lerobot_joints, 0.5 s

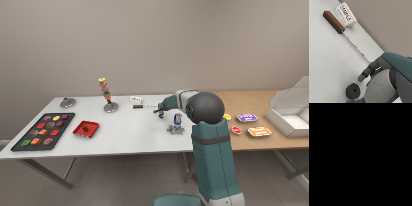R joints -18 36 98 9 0, 649 210 826, 0 0 -100, 95 31 0, 28, tips 15 17 124, 15 77 125, 6 44 74. Torso joints 513. Base. Camera 24 183 1474, 76 9 -65, 12 -99 0
{"j1.pos": -18.2, "j2.pos": 35.6, "j3.pos": 97.9, "j4.pos": 9.5, "j5.pos": 0.1, "grip.pos": 30, "thumb_x.pos": 15.1, "thumb_y.pos": 16.7, "thumb_z.pos": 124.0, "index_x.pos": 15.4, "index_y.pos": 76.6, "index_z.pos": 125.2, "middle_x.pos": 6.5, "middle_y.pos": 43.5, "middle_z.pos": 74.0, "t1.pos": 513.4, "forward.pos": 0.0, "left.pos": 0.0, "turn_left.pos": 0.0}

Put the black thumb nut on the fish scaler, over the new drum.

{"j1.pos": -18.2, "j2.pos": 36.6, "j3.pos": 98.1, "j4.pos": 8.2, "j5.pos": 0.1, "grip.pos": 28, "thumb_x.pos": 15.2, "thumb_y.pos": 18.8, "thumb_z.pos": 124.0, "index_x.pos": 15.4, "index_y.pos": 74.5, "index_z.pos": 125.2, "middle_x.pos": 6.5, "middle_y.pos": 43.5, "middle_z.pos": 73.7, "t1.pos": 513.4, "forward.pos": 0.0, "left.pos": 0.0, "turn_left.pos": 0.0}
